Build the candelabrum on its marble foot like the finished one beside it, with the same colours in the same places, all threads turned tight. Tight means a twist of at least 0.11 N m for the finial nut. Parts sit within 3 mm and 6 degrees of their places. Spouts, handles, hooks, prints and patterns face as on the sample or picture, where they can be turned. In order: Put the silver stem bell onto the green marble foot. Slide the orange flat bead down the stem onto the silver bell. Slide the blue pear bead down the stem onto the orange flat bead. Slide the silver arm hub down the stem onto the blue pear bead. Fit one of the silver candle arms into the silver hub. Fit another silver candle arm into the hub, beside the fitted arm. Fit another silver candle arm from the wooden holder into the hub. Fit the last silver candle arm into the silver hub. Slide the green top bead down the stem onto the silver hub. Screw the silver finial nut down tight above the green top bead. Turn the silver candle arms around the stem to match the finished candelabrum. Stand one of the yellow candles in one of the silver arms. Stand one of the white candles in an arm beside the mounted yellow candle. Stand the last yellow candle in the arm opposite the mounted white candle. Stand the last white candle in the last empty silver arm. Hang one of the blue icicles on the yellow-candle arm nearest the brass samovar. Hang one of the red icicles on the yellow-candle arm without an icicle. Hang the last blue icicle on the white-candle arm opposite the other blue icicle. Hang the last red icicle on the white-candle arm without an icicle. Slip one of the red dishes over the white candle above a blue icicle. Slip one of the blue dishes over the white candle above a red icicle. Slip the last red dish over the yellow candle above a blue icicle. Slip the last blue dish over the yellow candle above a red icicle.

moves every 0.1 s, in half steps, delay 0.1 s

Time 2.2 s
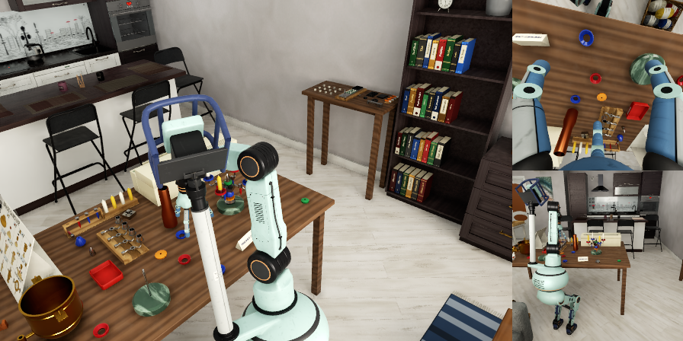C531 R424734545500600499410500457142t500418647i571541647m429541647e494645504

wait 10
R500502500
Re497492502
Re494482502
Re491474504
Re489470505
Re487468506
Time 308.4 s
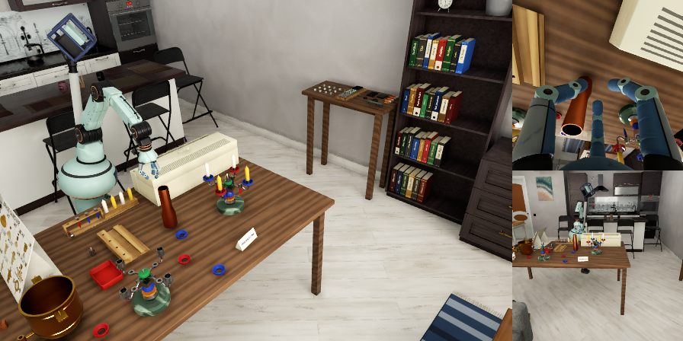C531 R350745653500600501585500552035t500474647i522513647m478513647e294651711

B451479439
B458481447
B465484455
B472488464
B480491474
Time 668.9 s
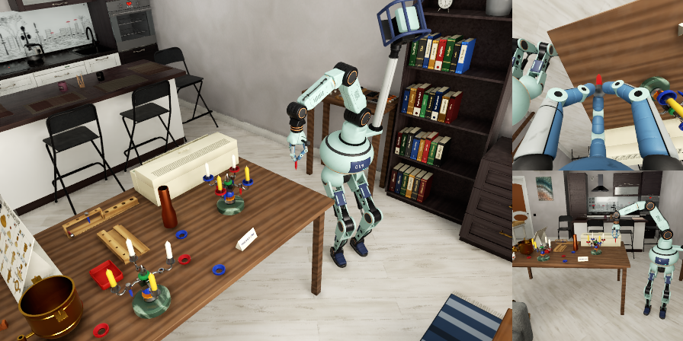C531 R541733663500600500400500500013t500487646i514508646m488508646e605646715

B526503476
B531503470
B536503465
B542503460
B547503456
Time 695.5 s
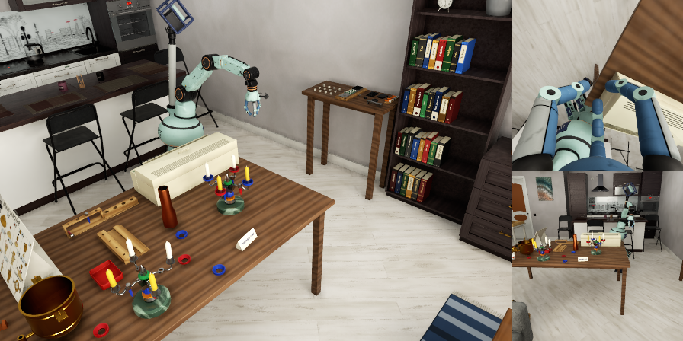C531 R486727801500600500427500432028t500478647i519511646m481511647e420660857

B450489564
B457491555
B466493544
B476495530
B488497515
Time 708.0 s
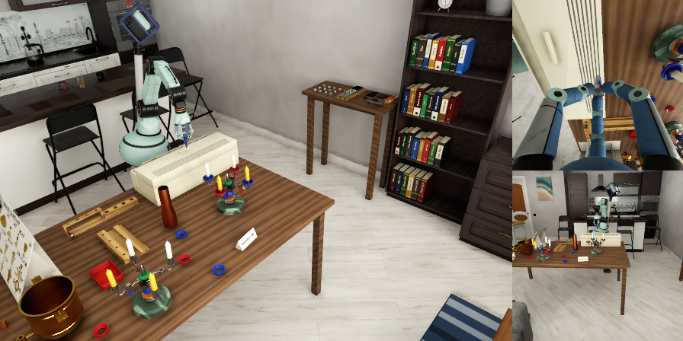C531 R396725727499600500522500402013t500487646i514508646m487507646e348644796

B553533575
B550531570
B546529564
B540525557
B535521550
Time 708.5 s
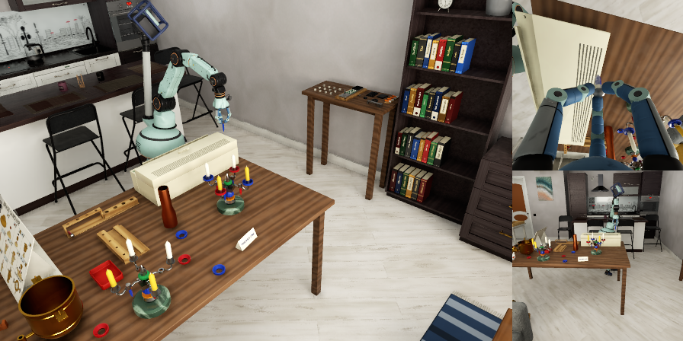C531 R442725776499600500547500412013t500487646i514508646m487507646e378644830

B529517541
B523513532
B516509522
B508505511
R498500497502500499500 B505502500
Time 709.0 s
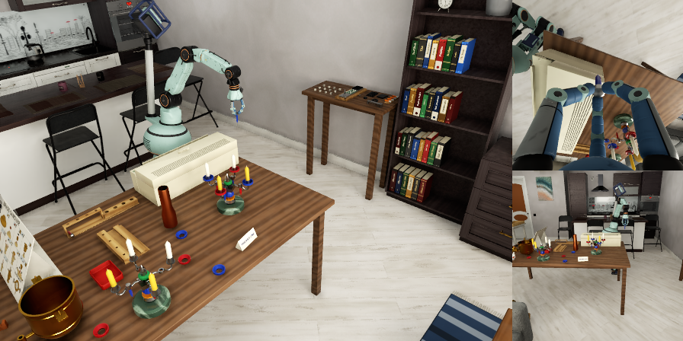C531 R459724803500600500558500418013t500487646i514508646m487507646e390644851

B511501486
B522502471
B534504458
B544505447
B552506436
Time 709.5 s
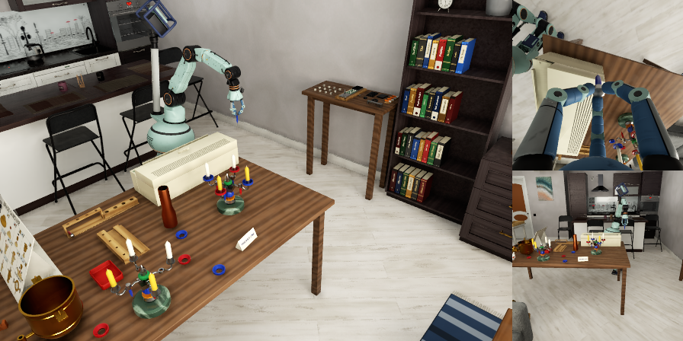C531 R459724800500600500548500412013t500487646i514508646m487507646e397644857

B557506430
B559506427
B558505429
B555505432
B550505437
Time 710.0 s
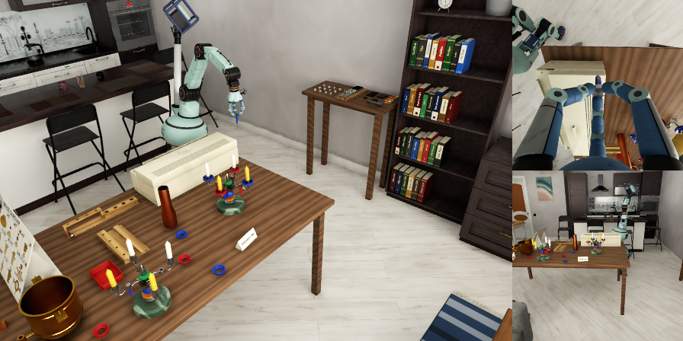C531 R459724794500600500525500403013t500487646i514508646m487507646e410644864

B541504447
B532504460
B521503473
B510501487
hold
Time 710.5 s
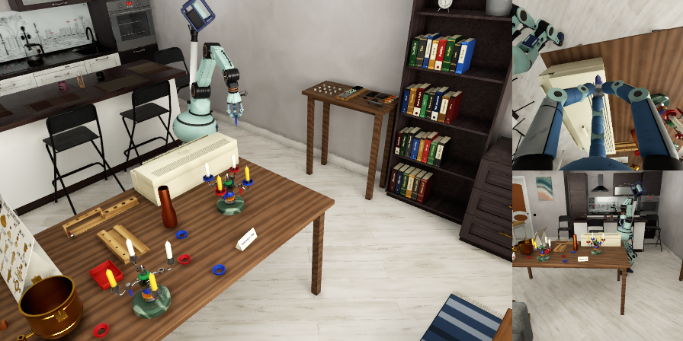C531 R458724790500600500510500400013t500487646i514508646m487507646e423644867

hold
hold
hold
hold
Rt501511495i483491490
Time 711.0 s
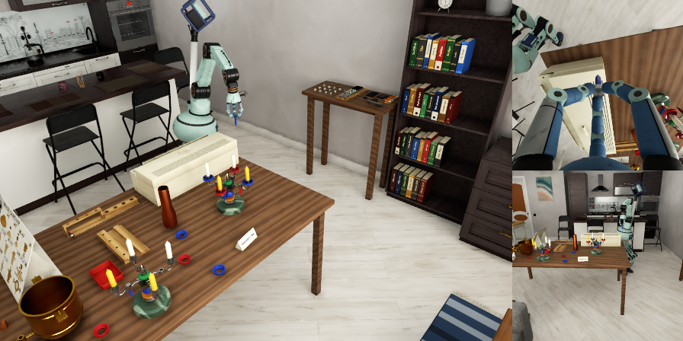C531 R457724790500600500510500400013t500487646i514508646m487507646e423644867

hold
hold
hold
B501500499
B505500497
B509499494
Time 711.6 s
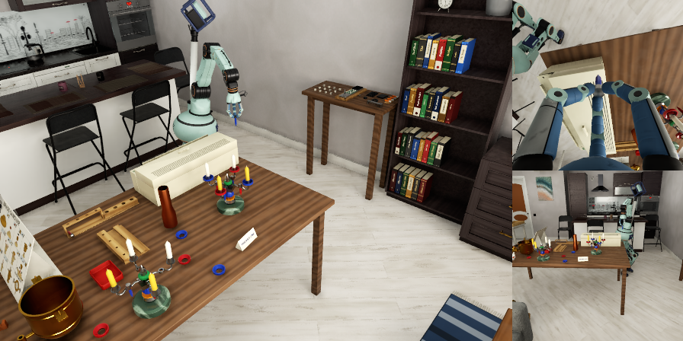C531 R457724790500600500509500400013t500487646i514508646m487507646e423644867

B513499492
B517499489
B521499487
B525498484
B529498482
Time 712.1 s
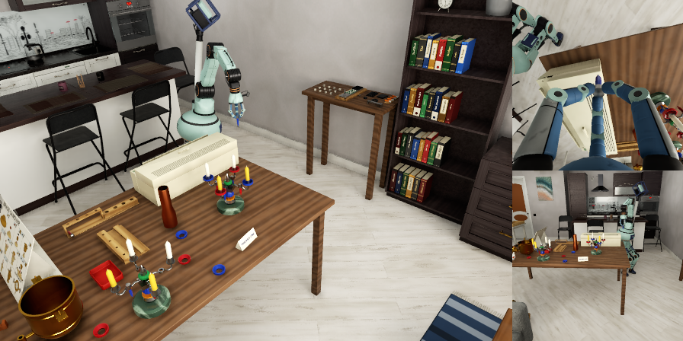C531 R461724789500600500506500400013t500487646i514508646m487507646e429644867

B533497479
B536497477
B540497475
B543497473
B546496471
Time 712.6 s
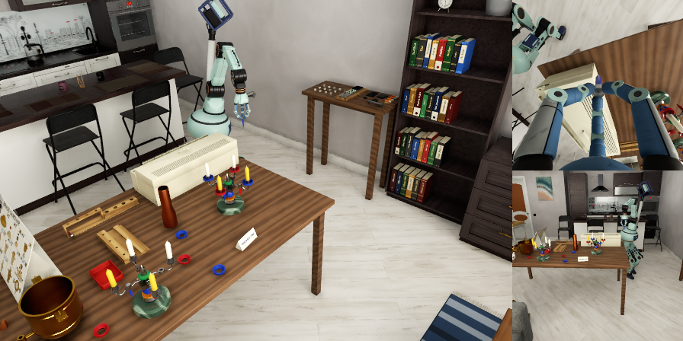C531 R470724785500600500497500400013t500487646i514508646m487507646e444644866

B549495469
B552495467
B555495465
B558495463
B560494462
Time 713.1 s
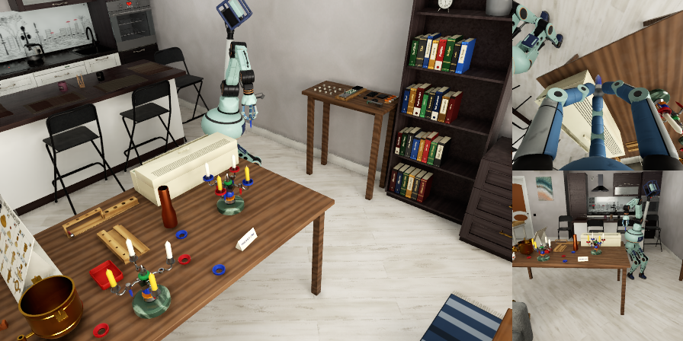C531 R484724777500600500483500401013t500487646i514508646m487507646e471644860

B562494461
B565494458
B567494457
B570493456
B570493456
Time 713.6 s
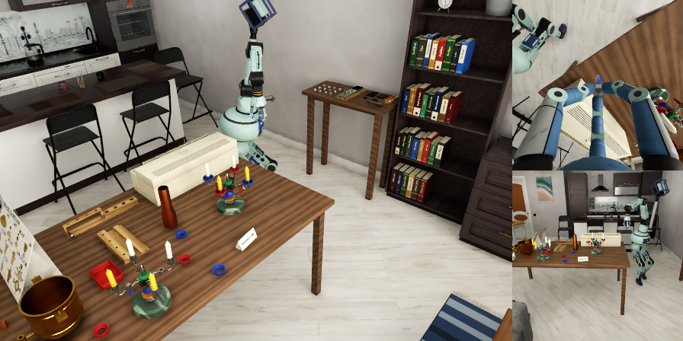C531 R497724767500600500469500405013t500487646i514508646m487507646e493644853

B571493455
B572492454
B574492453
B575492452
B576492452
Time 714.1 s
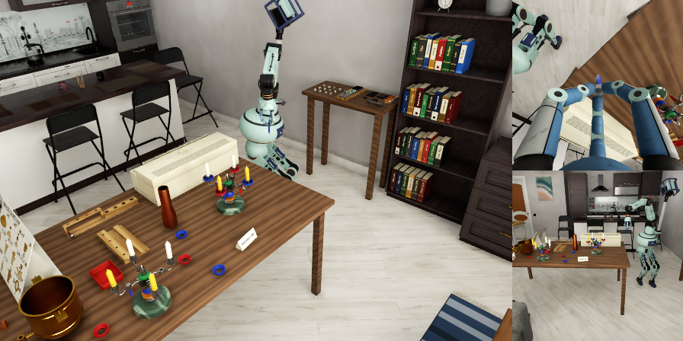C531 R510724752500600500453500411013t500487646i514508646m487507646e521644838

B576492451
B575493452
B575493452
B576492452
B576492452
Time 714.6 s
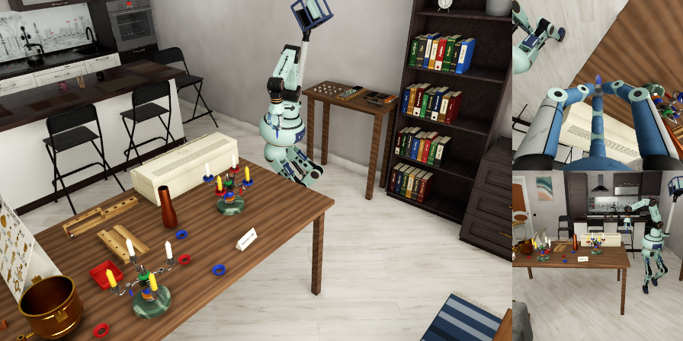C531 R521724735500600500438500421013t500487646i514508646m487507646e547644817

B575492453
B573493454
B571493454
B571493454
B569493457
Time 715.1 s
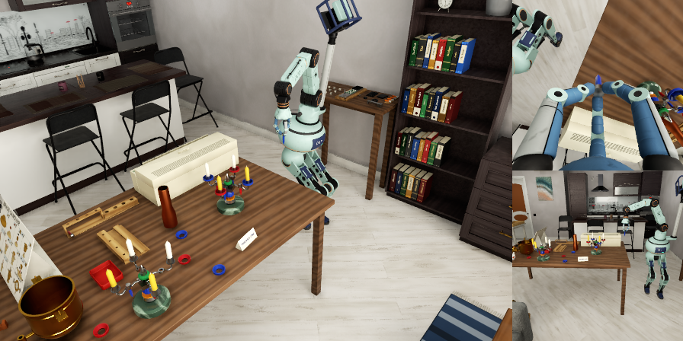C531 R529724717500600500425500434013t500487646i514508646m487507646e569644792

B567493458
B565493458
B564494459
B561495461
B559495463
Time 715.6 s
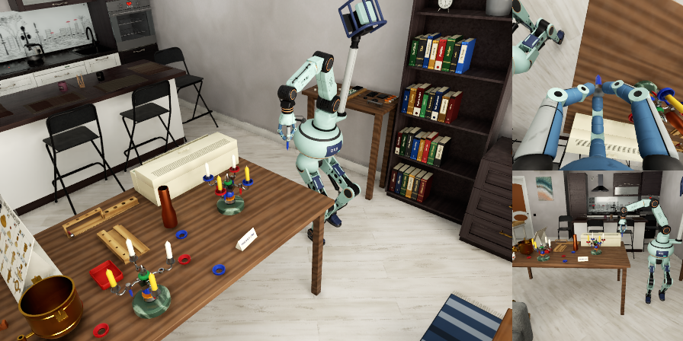C531 R533724699500600500416500446013t500487646i514508646m487507646e585644767

B556495464
B553495466
B549495469
B547496471
B543497473
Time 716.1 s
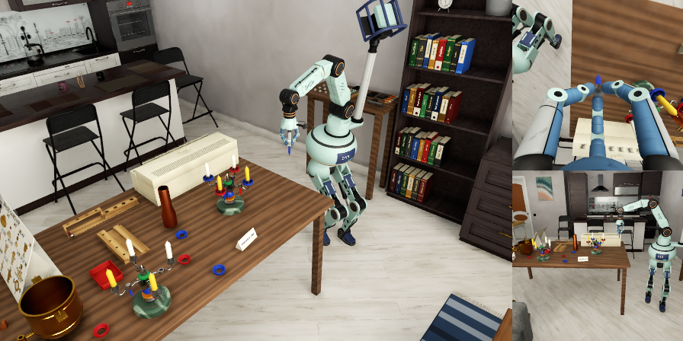C531 R534724684500600500409500458013t500487646i514508646m487507646e594644745

B541497474
B536497477
B533497479
B529498481
B525498484
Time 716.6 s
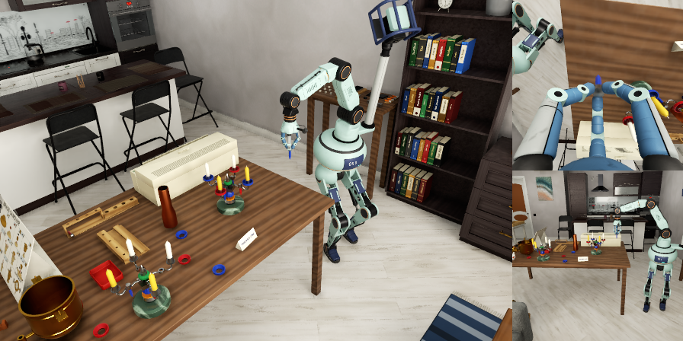C531 R534724674500600500406500466013t500487646i514508646m487507646e599644728

B522499486
B518499489
B514499491
Rt501511495 B510499494
Rt501511495 B506500496
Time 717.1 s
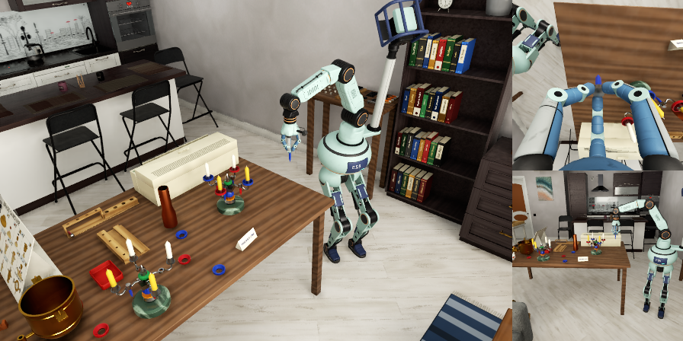C531 R533724669500600500405500470013t500487646i514508646m487507646e601644719

Rt501511495m515493492
Rt501511494
hold
hold
Rt501511495
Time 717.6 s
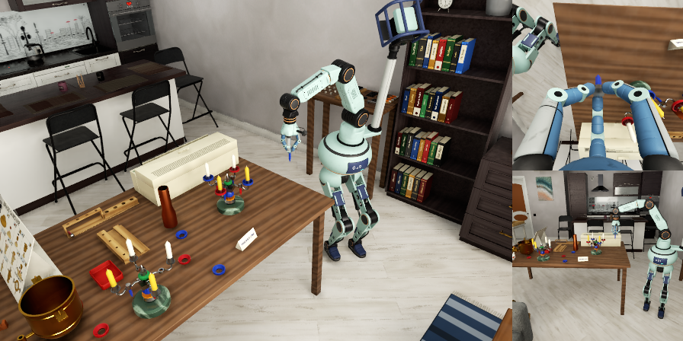C531 R533724669500600500404500471013t500487646i514508646m487507646e602644718

Rt501511495
Rt501511495
Rt501511495
Rt501511494
Rt501511494
Rt501511494
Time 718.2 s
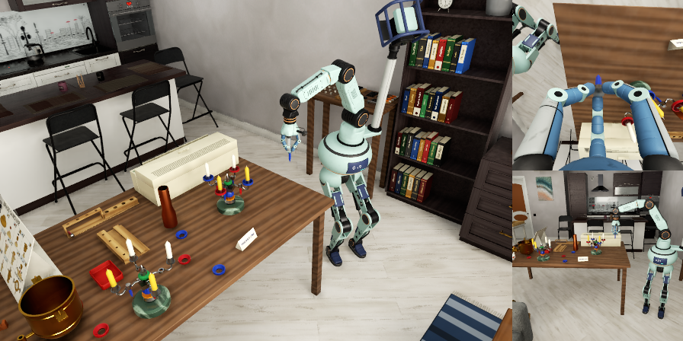C531 R533724669500600500404500471013t500487646i514508646m487507646e602644718

Rt501511495m514492492 B504501496
Rt501510495 B510501490
Rt501510495 B516502484
Rt501511495 B523503479
Rt501511495 B529504473
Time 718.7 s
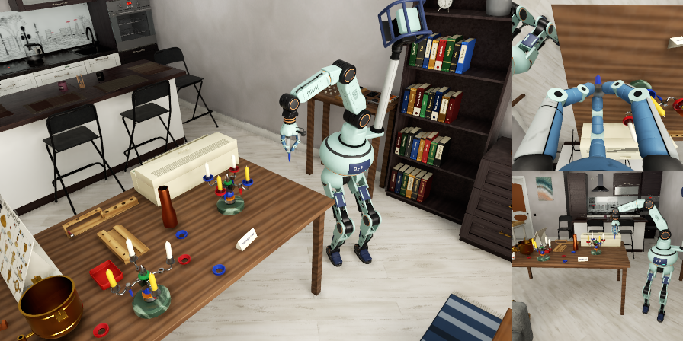C531 R533724668500600500403500475013t500487646i514508646m487507646e603644714

Rt501511495 B534504467
Rt501511494i483491489 B539505461
Rt501511494 B544505457
Rt501511494 B549506452
Rt501511494i484491490m515493492 B555506447
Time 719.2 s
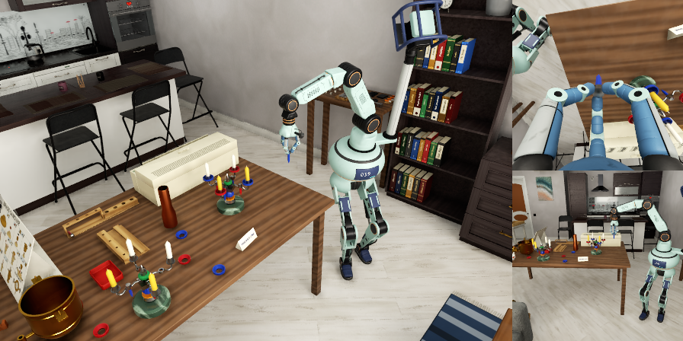C531 R531724665500600500401500488013t500487646i514508645m487507646e607644703

Rt501511495 B558506444
Rt501511495 B562506440
Rt501511495 B565506437
Rt501511494i483491490 B567506435
Rt501511494 B569506433
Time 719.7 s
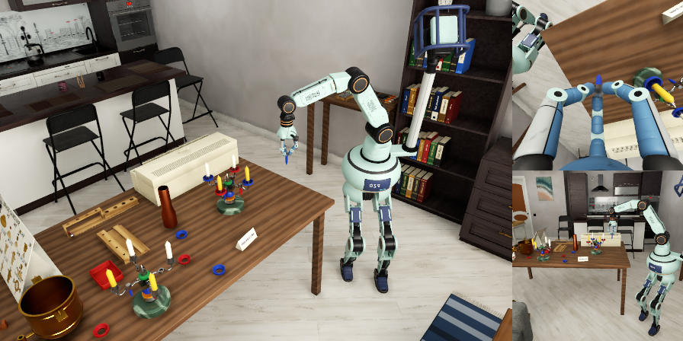C531 R528724659500600500401500513013t500486646i514508645m487507646e610644676

B571506432
B573507430
B573507430
B573506428
B572506429
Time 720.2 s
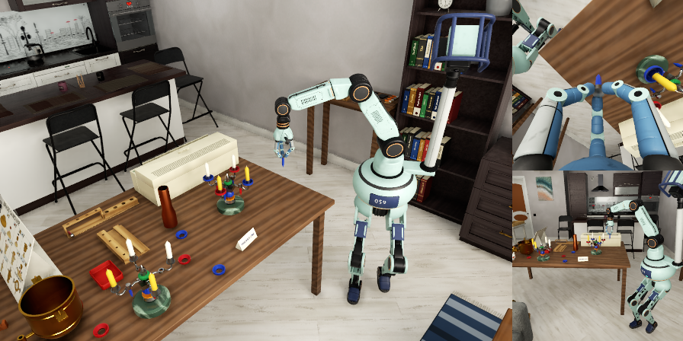C531 R523724655500600500407500536013t500487646i514508645m487507646e608644654

B571506431
B571506432
B568506434
B565507437
B563507439
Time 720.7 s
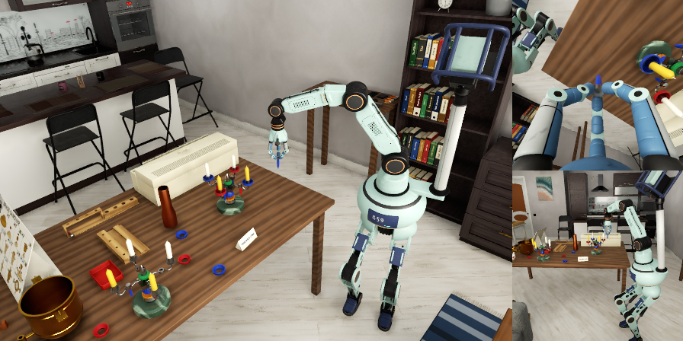C531 R516724652500600500419500558013t500487646i514508645m487507646e598644630

B559506443
B556505446
B550505452
B546505455
B541505460
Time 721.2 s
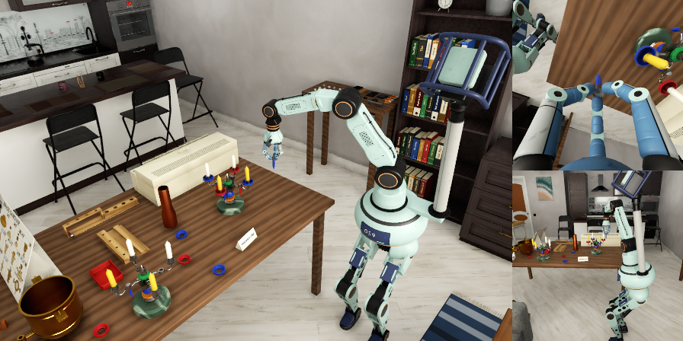C531 R511725651500600500432500574013t500487646i514508645m487507646e586644612

B535505466
Rt501511495i484491491 B529504471
B524503476
B518502482
B512502489
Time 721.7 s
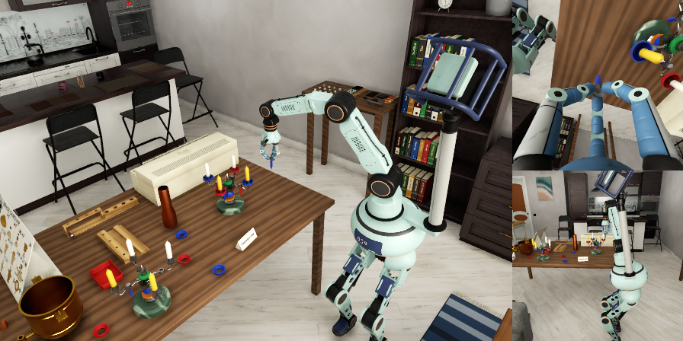C531 R508724651500600500441500581013t500486646i514508646m487507646e577644602

Rt501511494i483491490 B506501495
B504499503
B510496512
B521492523
B532488534
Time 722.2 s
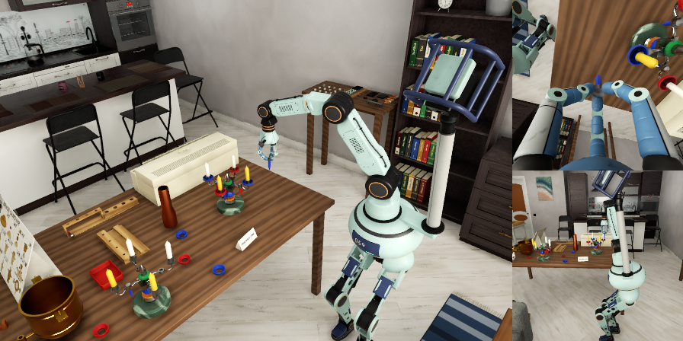C531 R504724648500600500441500580013t500487646i514508645m487507646e574644600

B541485543
B549483552
B555482558
B560481563
B562480566
